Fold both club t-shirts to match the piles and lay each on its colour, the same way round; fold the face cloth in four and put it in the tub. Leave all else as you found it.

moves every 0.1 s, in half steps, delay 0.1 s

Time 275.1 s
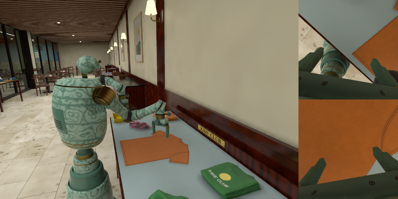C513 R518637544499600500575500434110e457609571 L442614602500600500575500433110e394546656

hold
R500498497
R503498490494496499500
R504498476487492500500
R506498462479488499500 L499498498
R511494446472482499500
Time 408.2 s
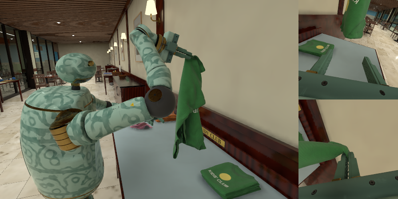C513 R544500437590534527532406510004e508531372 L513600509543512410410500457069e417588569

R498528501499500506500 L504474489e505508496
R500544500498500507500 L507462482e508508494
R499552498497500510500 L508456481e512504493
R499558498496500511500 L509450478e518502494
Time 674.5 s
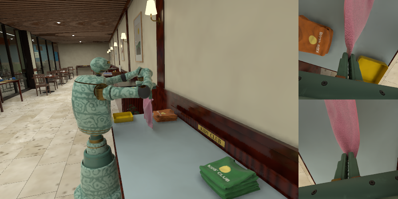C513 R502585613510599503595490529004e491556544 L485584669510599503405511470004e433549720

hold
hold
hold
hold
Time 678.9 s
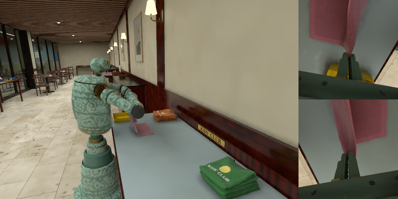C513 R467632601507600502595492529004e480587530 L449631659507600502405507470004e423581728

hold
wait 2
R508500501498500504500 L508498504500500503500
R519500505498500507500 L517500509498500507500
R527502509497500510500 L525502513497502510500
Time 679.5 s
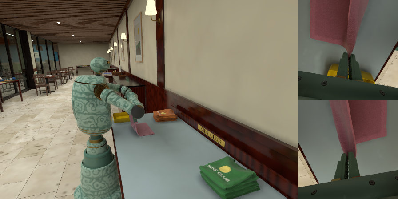C513 R469632601506600502595494529004e480587530 L450631660506600502405506470004e423581728

R529504511497500510500 L528504514497500510500
R531506511496500511500 L531506514497500510500
R536510510496500511500 L534508514496500511500
R539516511497500512500 L537514515495500514500
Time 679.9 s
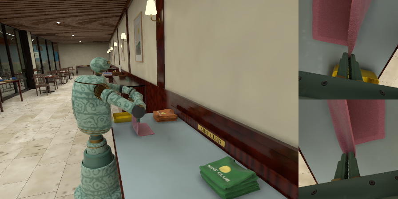C513 R475633603498600499596502529004e481587532 L457632663498600500404498471004e424581727

R539520511497500512500 L538520513495500514500
R540524509495500514500e501518522 L538524513497500512500
R541528511495500514500 L539530515497500512500
R540532512495500514500 L538534513495500514500
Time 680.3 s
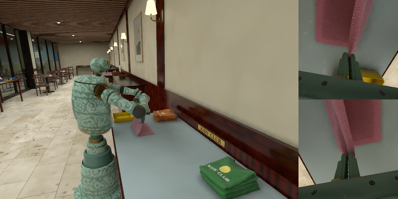C513 R484638605487599496595513529004e482589535 L465637666488599497405488471004e425583725

R539534511497500512500 L538534513495500514500e511524471
R535536509497500512500 L535536513497500512500
R533538507496500511500 L533538513497500512500
R532538508496500511500 L529538511496500511500
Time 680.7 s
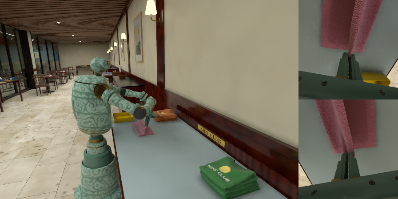C513 R492646608477597493593524529004e482593542 L473644669478597494407477472004e428588719

R529536508497500510500 L529536511497500510500
R526534508496500508500 L526536510499500508500
R522534506496500508500 L520534507499500508500
R519532505498500507500 L515532506498500507500
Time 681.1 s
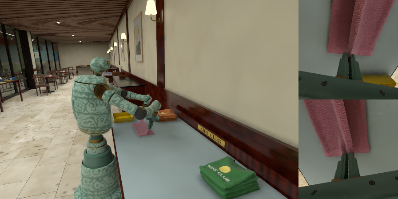C513 R498653610470595490591532528004e482596549 L479652670470595491409469472004e431591711

R514530505498500507500 L512530506498500507500
R508526504499500506500 L510526503498500507500
R506522501498500504500 L507522502499500506500
R503512500 L501512502
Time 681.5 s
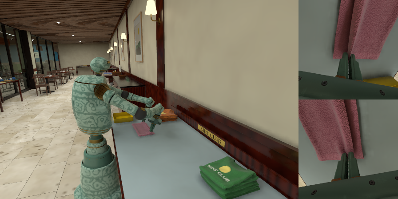C513 R500660611464593489589537528004e482599555 L482659671465593489411463473004e434593703

hold
hold
hold
R508498501502500499514 L508500501500500500514
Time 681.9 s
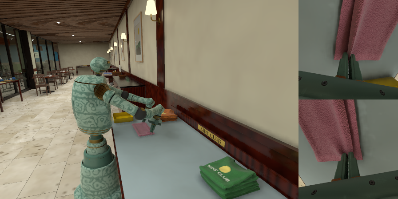C513 R501661611464593489589538527004e482599556 L482660671465593489411463473004e434594702

R518498504 L518500504
R526498508502500496500 L526498508500500497500
R527498509501500494500 L529498508501500494500
R519496505503500490500 L520496507503500490500
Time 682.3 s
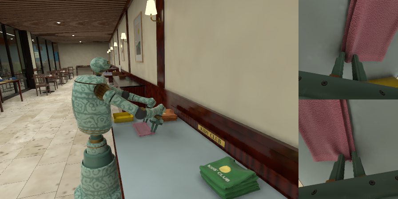C513 R505661612466593490589536528018e482599558 L486660673466593489411464473018e436592698

R511492504503500488504 L511492504504500489503
R506484501505500486500 L505484504505500486500
R503476500505500486500 L503476500505500486500
R500472497505500486500 L500470500505500486500
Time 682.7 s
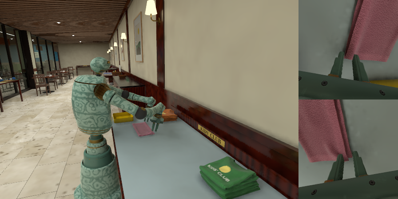C513 R508658612474596492592527529022e482598557 L489658674474596492408472472021e436592700

R500470497503500488500 L500468500503500488503
R500470497503500490500 L500470503503500490500
R500474500502500493503e500498487 L498476501502500493500
R500484500502500496500 L497486500
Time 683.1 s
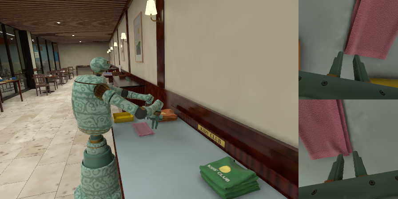C513 R508652612482598494594519529022e483596552 L489651674482598495406481471024e434590708

hold
L500498500
hold
hold
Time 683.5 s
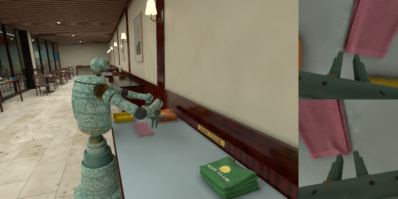C513 R508651612483598495594517529025e483597551 L489650674482598495406482471024e433590709

hold
R497498500499506498500 L497498502500498497500
R494498499499514498500 L495496504500494497500
R492498499499518498500 L492494503502490499500
R490498497499520498500 L492494503502490499503
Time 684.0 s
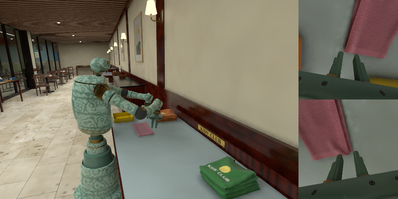C513 R507651612484599495596517523025e483596550 L488650674484599494407483468024e433590710

R490496497500522497500 L494494505502490499500
R490496497500524497500 L491492505502488499500
R488496497498526497500 L491490505502486496500
R486496495498528497503 L489490506502486496500
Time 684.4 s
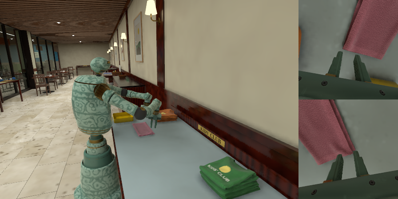C513 R505651611485599498599515507025e482596548 L487649675485599495409484460027e431589713

R486496498498530497500 L489492506503486498500
R488496497499532498500 L489492506503484498503
R488496497498534497500 L488490507502482496500
R485496497499534496500 L488490507500482497500
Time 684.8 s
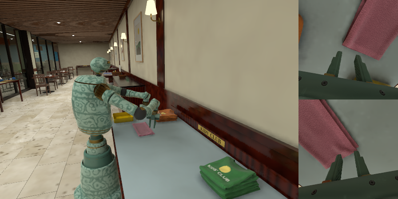C513 R503650611487599499598513484028e482595545 L485647676489599495414488450030e429588717

R485496497499536496500 L486490508502482499500
R484496495498536497503 L488490507503482498500
R485496497498536497500 L488488507503482498500
R485496497498536497500 L488488507502482496503
